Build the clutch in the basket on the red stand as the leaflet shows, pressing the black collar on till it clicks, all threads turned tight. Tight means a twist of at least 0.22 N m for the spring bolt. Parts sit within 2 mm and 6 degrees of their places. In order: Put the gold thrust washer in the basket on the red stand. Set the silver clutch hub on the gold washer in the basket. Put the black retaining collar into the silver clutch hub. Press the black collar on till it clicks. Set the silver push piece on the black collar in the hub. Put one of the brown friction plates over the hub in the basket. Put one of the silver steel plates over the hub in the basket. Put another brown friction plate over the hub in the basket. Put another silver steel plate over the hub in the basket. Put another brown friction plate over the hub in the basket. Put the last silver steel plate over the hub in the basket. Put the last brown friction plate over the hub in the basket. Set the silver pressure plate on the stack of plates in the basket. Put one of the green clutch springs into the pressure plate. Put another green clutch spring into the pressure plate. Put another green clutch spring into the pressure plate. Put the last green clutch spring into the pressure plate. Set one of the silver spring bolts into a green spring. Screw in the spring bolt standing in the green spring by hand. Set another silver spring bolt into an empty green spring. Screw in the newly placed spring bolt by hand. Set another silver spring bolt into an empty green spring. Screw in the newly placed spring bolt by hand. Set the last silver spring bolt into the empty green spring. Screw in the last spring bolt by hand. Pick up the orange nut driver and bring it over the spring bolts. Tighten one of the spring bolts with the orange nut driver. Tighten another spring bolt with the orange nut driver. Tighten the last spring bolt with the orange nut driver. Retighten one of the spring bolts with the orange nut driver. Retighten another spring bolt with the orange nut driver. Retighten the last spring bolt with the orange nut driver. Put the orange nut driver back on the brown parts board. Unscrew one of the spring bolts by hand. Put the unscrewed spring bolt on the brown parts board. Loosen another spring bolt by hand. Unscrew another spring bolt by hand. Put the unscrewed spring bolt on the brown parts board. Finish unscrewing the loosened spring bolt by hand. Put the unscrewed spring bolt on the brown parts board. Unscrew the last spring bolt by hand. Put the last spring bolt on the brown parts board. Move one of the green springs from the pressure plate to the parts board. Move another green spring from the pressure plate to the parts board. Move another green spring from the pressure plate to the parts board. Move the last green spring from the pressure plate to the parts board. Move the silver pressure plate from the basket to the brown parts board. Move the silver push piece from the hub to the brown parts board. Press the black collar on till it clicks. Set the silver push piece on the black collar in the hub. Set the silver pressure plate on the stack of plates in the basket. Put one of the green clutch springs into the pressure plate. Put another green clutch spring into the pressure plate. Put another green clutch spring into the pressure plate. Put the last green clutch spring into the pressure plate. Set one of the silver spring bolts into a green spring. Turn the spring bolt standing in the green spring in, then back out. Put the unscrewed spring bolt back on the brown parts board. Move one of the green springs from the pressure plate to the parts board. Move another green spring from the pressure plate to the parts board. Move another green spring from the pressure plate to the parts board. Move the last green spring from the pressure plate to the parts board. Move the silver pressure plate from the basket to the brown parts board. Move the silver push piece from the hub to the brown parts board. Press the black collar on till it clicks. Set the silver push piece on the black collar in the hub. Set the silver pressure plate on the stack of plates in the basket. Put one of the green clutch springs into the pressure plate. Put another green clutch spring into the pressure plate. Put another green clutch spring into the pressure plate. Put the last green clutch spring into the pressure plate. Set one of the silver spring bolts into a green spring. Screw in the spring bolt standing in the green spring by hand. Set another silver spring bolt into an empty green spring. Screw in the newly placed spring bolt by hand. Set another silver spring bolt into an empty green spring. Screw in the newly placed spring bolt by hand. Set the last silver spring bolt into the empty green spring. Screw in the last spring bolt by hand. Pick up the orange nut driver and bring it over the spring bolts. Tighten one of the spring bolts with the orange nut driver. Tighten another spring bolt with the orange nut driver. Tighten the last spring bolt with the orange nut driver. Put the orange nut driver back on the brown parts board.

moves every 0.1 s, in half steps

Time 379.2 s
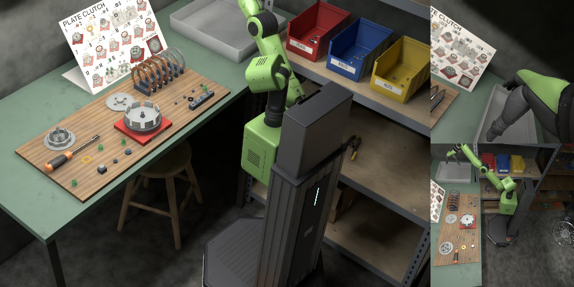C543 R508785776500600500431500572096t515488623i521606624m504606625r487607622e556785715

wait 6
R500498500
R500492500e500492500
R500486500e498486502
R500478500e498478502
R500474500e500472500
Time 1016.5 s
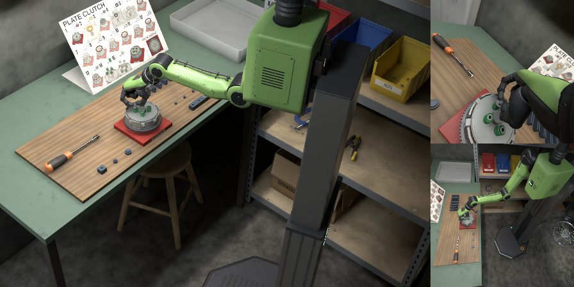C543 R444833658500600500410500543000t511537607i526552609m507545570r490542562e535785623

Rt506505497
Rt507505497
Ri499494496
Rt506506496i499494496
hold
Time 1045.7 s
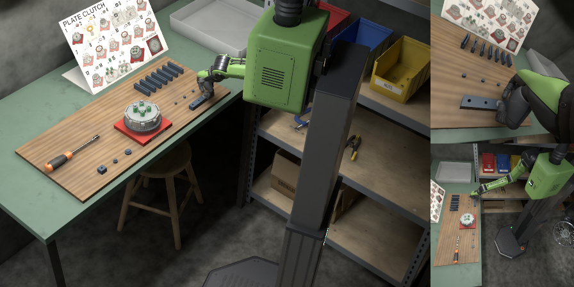C543 R506852699500600500455500590004t518533606i518561608m506543574r490540566e580781645

hold
hold
Rt500504500i500496500
Rt500505500i500495500
hold
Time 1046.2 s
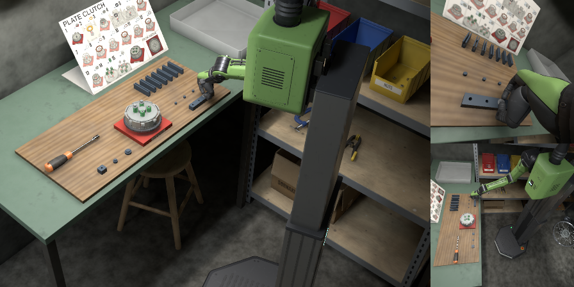C543 R506853698500600500455500589000t518535606i518557608m506543574r490540566e580781645

Rt500499500i501495500
Rt500499499i500499499
Rt500502498i500497498m500500499r500500499
Rt501504497i501497497m500500497r500500497
Rt501504498i501497498
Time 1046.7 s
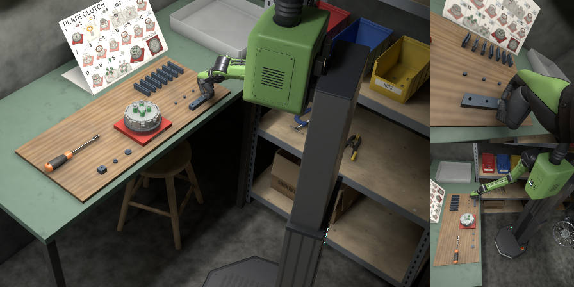C543 R506853699500600500455500589000t518535606i519556607m506544572r490540564e580781645

Rt501505498i501496498m500500497r500500497
Rt500506498i500495498m500500497r500500497
R500498500m500500497
R500490500500502500500t500507497i501494497m500500497r500500497
R500480500500504500500
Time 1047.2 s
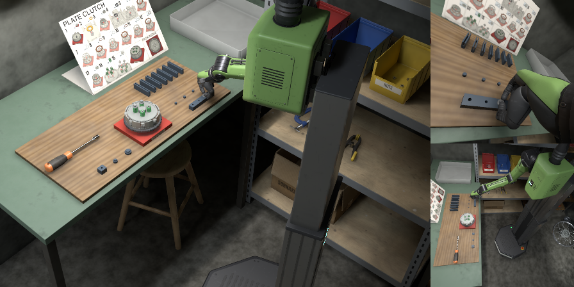C543 R506852699500600500456500590000t518535606i519556608m506544567r490540560e581781645

R496472498500506500500m500500497r500501497
R492470494
R477468483500500500500m500500497r500501498
R460470470498494500500
R439470453498484500500
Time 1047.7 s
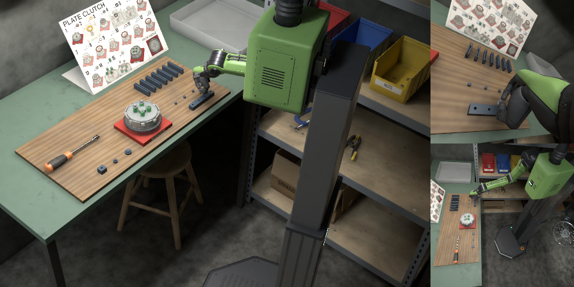C543 R500844694500600499455501589000t517535606i519556608m506544564r490542557e580781645

R423472440498476498500t501507497m500501499r500501499
R414470435496472498500
R412470431496472498500
R414470429496470500500
R416468429496470500500
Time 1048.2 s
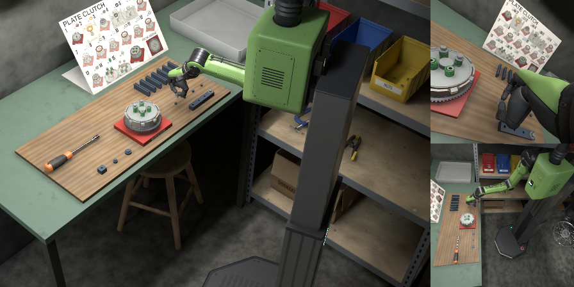C543 R479836678502600497434504575000t518535607i519556608m506545563r490543556e566787636

R416466429496470500500
R416466429496472498500
R420468432496472500500
R428470438496474500500
R447476451496480500500
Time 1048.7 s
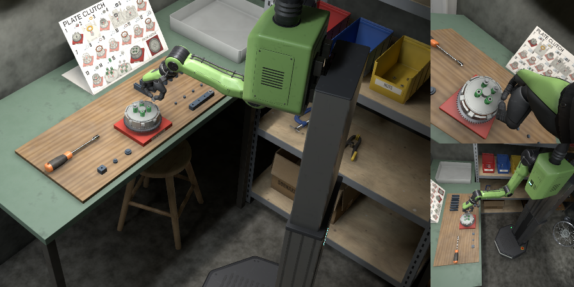C543 R459828661504600494418506557000t518535607i519556608m506545563r490543556e548788626

R466482468498488500500
R485492485498494500500
hold
R500500498
hold
hold
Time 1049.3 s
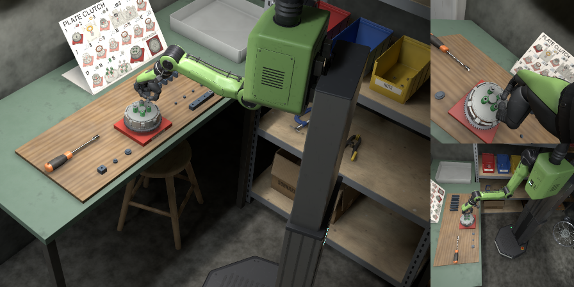C543 R457826658504600494416507554000t518535607i519556608m506545563r490543556e544788624

hold
R500502500502496502500
R500506500506492506500
R500508500510488507500
R500510498513486509500
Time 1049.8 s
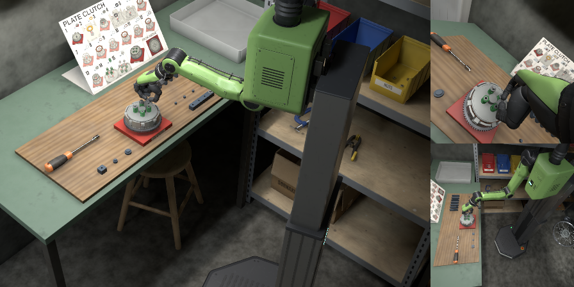C543 R456827658501600499413501549000t518535607i519556608m506545563r490543556e546788623

R500508498515486509500
R500508498515486509500
R500508498515486509500
R502508496515486509500
R504506496515486509500
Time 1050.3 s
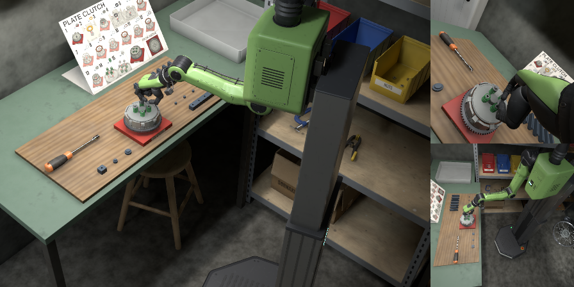C543 R456829658492599512408488536000t518535607i519556608m506545563r490543556e551790620

R502504498515488509500
R502506498510490507500
R500508498506494504500
R502508498
R502506498
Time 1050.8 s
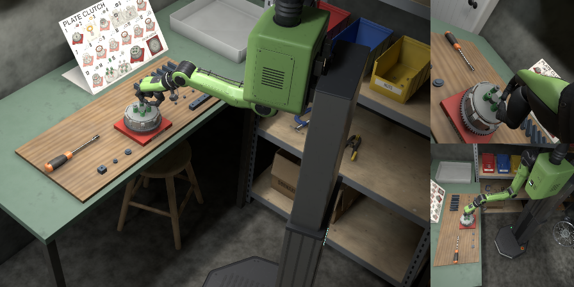C543 R456831658487597518406482530000t518535607i519556608m506545563r490543556e554790618

R504504498500500500500
R506504498
R502504498498502496500
R498502500494502492500
R496500502491504488500
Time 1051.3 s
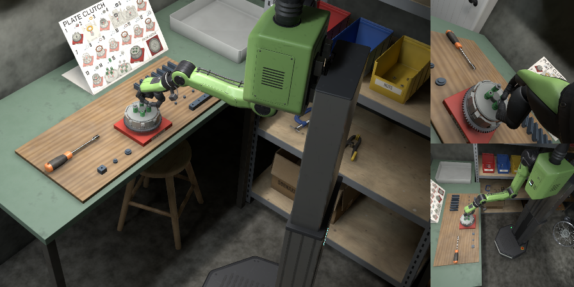C543 R457831658490598516406486531000t518535607i519556607m506545563r490543556e554790618

R496502502489506487500
R494502504489506485500
R494502504489506485500
R494502502489506485500
R496502502489506485500
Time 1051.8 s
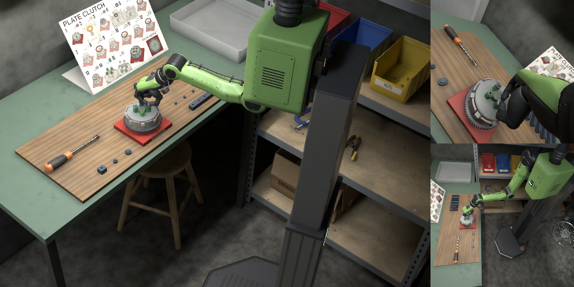C543 R456832658504600506407501537000t518535607i519556608m506545563r490543556e546789621

R496500502491506486500
R496500502493504490500
R498500502
hold
R500500500500500500500
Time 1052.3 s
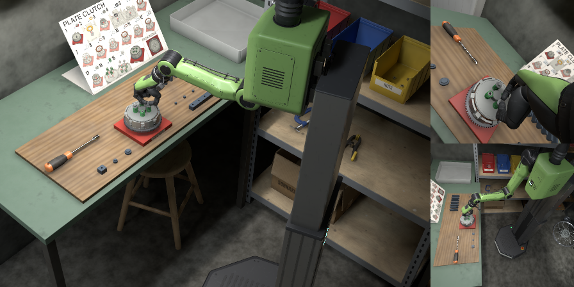C543 R456832658510599502408508539000t518535607i519556608m506545563r490543556e542787623

hold
hold
Rt500504498i500497499
Rt501500500i500499500
Rt500498500i500502500
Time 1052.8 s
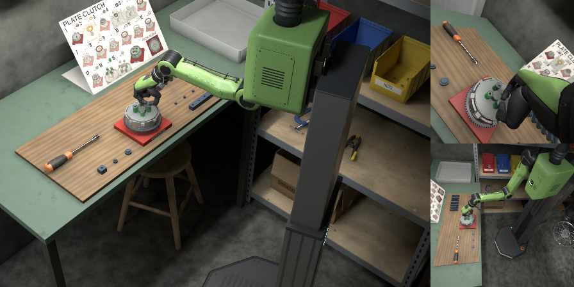C543 R456832658510599502408508539000t518535607i519556608m506545563r490543556e542787623

Rt500497501i500503500
Rt500495500i500506500m500500501
Rt500497500i499506500m500499505r500498505
Rm500500506r500497506
Rm500500506r500498508
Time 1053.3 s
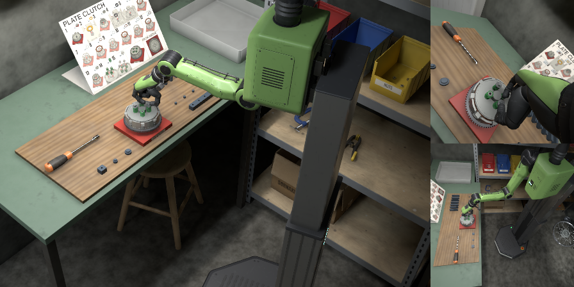C543 R456832658510599502408508539008t518531607i518563608m506544568r490540561e542787623

Rm500500506
R500500500500502502500m500499505r500501504
R500500502
R500500502500504502500r500500501
R500500502498504504500
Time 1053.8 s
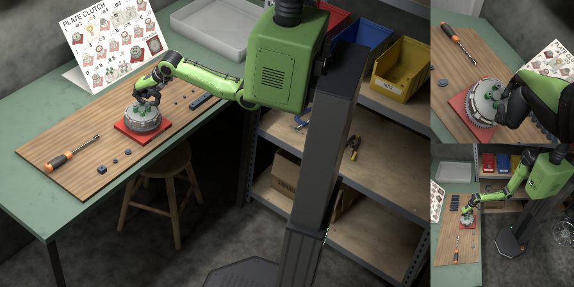C543 R456832658509600502409507541007t518531607i518563608m506543574r490540566e543787623

R502502500498504504500
hold
R502500500500502504500
R500500502500504504500
R500500502498504504500
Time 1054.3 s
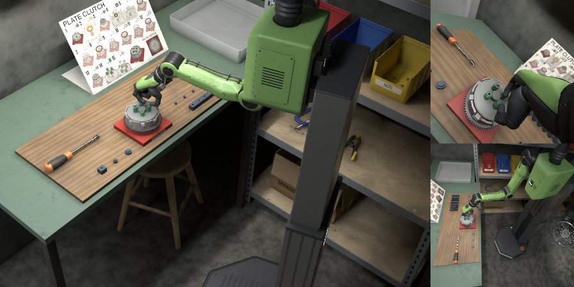C543 R456832658505600501410504544007t518531607i518563608m506543574r490540566e544788623

hold
R502500500500502504500
R502500500500504504500
R502500500498504504500
hold
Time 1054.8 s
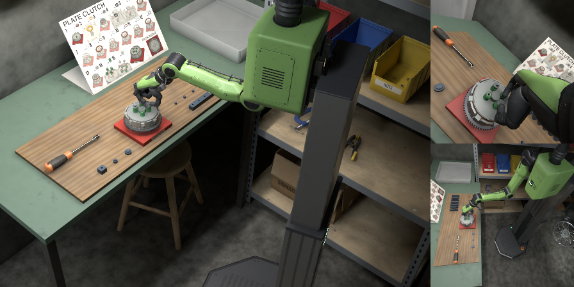C543 R456832658502600500411502546007t518531607i518563608m506543574r490540566e546788622

R500500502500502504500
R500500502500504504500
hold
R500500500500502502500
hold
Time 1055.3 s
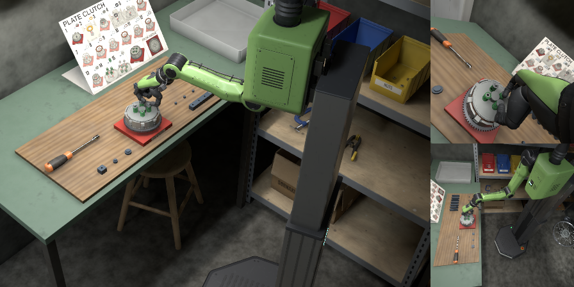C543 R456832659500600500412500548007t518531607i518563608m506543574r490540566e547789622

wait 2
Rt500505500i501495500
hold
Ri501495500
Rt499497500i500495500
R500500500i500495500
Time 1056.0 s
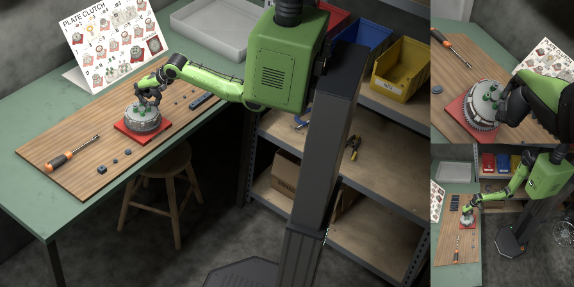C543 R456832659500600500412500548001t518534607i519557608m506543574r490540566e547789622

Ri501495500
Rt500500499i500499499
Rt501503498i501498498r500500499
Rt501505498i500497498m500500497r500500497
hold
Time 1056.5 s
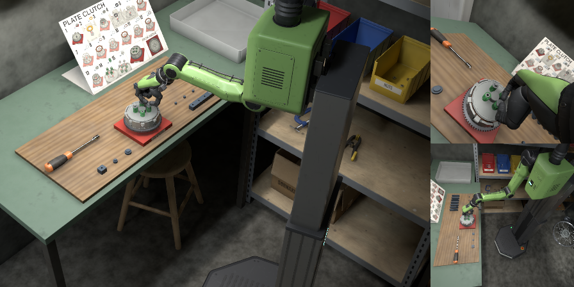C543 R456832659500600500412500548000t518534606i519554608m506543573r490540565e547789622

Rt500504499i500495498m500500497r500500497
Rt500505498i501494497m500500497r500500497
Rt501506497i502493496m500500497
Ri502492496m500500497r500500497
Rm500500497r500501497
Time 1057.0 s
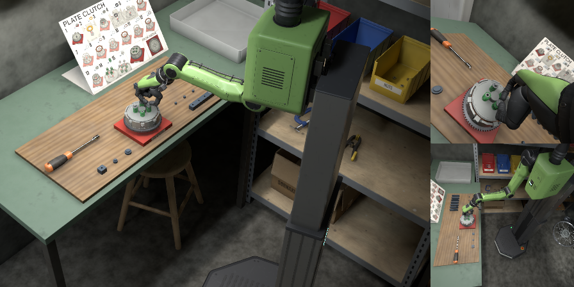C543 R456832659500600500412500548000t518534606i520554608m507543568r490540560e547789622

hold
Rt500506497m500500497r500501498
hold
hold
Rm500501499r500501499
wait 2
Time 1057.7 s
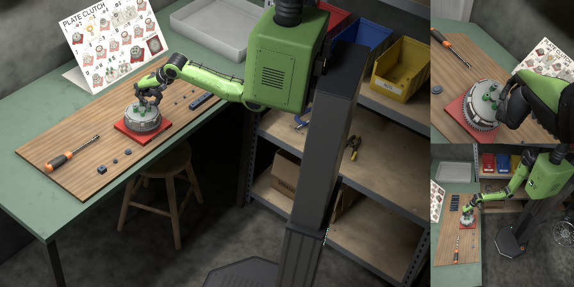C543 R456832659500600500412500548000t518534606i520554608m507544563r490542556e547789622

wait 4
Rt501504498i500498498m500500501r500500501
Rt500499500i500504500m500500502r500499502
Rt499498500i501505500m500500503r500499503
Rt497498500i503503500m500500503
R500500500500500500500t495499500i506500500r500500502
Rt493501500i506498500m500500502
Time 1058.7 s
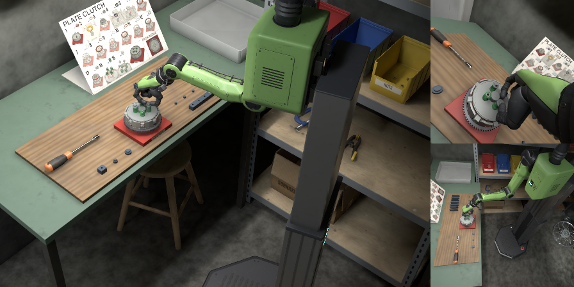C543 R456832659500600500412500548003t515533606i524558608m507544567r490541559e547789622

Rt495502500i503497500r500500502
Rt499503499i500495499m500500502
Rt504507499i496492498
Rt506509498i495491497
Rt506506498r500500501
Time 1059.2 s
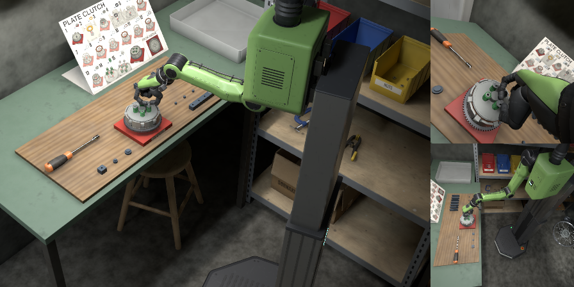C543 R456832659500600500412500548000t512536607i526553609m507544569r490541561e547789622

hold
Rt506507496m500500501
hold
Rt505507496i495493495
Rt505507496
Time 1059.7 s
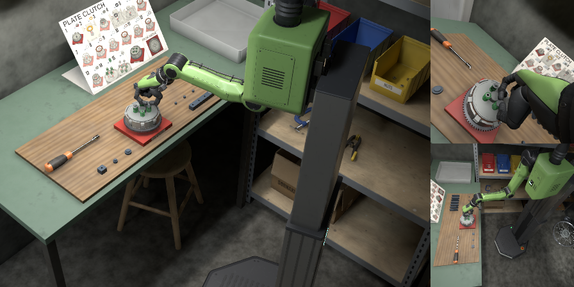C543 R456832659500600500412500548000t517535607i524553610m507544570r490541562e547789622

hold
Rt505508496i500493496
Rt504509496
R500502500t502500499i499501499
Rt501499499i498504499
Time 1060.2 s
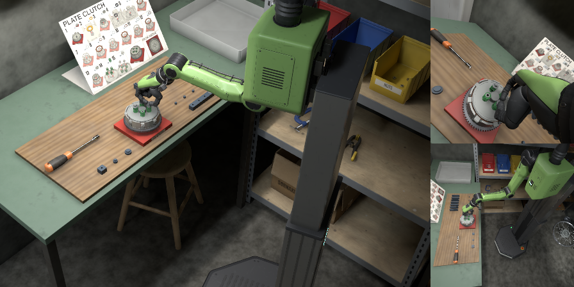C543 R456832659500600500412500548000t520534607i520554609m507544570r490541562e547789622

Rt501498499i498505499
Rt498498500i501504500
Rt494499500i505501500
Rt491501500i508498500
Rt491501500i507497500
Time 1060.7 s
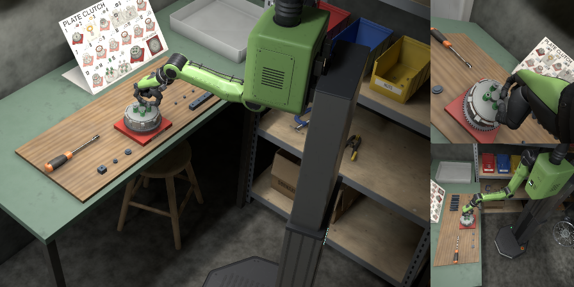C543 R456832659500600500412500548003t515533606i523558608m507544570r490541562e547789622

Rt496503500i503496500
Rt501505499i498493498
Rt505509498i495491497
Rt506507498
Ri496493497
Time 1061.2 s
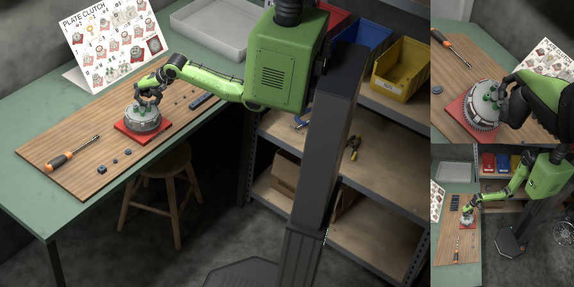C543 R456832659500600500412500548000t513535607i525553609m507544570r490541562e547789622

Rt506507497
Ri497493495
Rt506507496i497493495
hold
Rt505507496
